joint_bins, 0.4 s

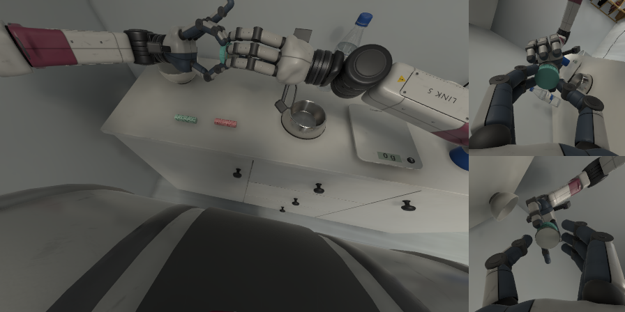R joints 96 41 101 113 139 15 74, 585 73 207, 13 99 -4, -72 13 68, 49, tips 0 -34 145, 23 32 146, 0 32 147, -23 32 147. L joints 116 53 68 92 20 -64 -90, 598 109 201, -14 -98 13, -44 -6 -90, 28, tips 0 23 144, 23 -21 146, 0 -23 145, -23 -84 143. Torso joints 93. Camera 243 13 405, 45 9 -89, 20 -98 0

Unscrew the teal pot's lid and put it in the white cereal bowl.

129 127 126 128 127 126 129 94 128 130 128 128 127 128 128 127 128 128 127 128 128 128 128 128 128 128 127 28 128 128 128 128 128 128 128 128 128 128 128 128 128
